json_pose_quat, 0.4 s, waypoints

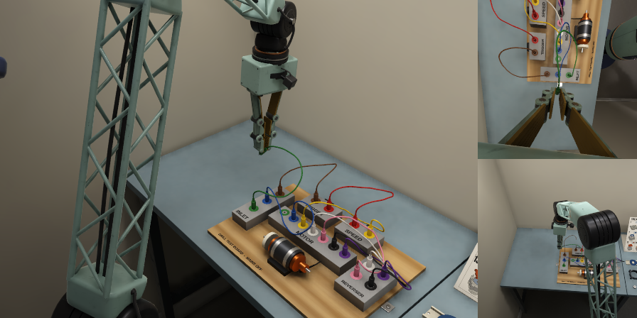R 299 -596 222, 4 8 -100, 8 99 8, 11. Camera -551 133 897, 67 -51 -55, -62 -78 -4
{"arm": {"position": [0.299, -0.596, 0.222], "rotation": [0.018, 0.042, 0.998, 0.042], "gripper": 0.011}}

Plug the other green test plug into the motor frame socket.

{"arm": {"position": [0.258, -0.566, 0.218], "rotation": [-0.238, -0.019, 0.970, -0.052], "gripper": 0.000}}
